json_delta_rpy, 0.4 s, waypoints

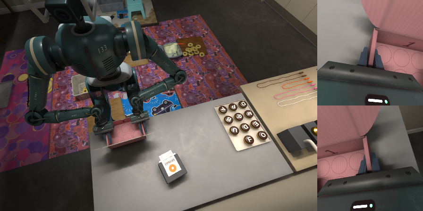R 380 -71 27, 66 4 -75, 7 -100 0, 9. L 362 148 25, 66 4 -75, 5 -100 -1, 15. Base. Camera 703 185 946, -47 9 -88, 23 97 -2

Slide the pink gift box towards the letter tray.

{"right": {"position": {"x": -1.2, "y": 0.9, "z": -4.0}, "rotation": {"roll": 0.1, "pitch": 0.0, "yaw": 0.9}, "grip": 0.01}, "left": {"position": {"x": -16.7, "y": -2.3, "z": 40.0}, "rotation": {"roll": -0.4, "pitch": 6.6, "yaw": 0.6}, "grip": 0.24}, "base": {"forward": 0.1, "left": -0.1, "turn_left": 0.0}}
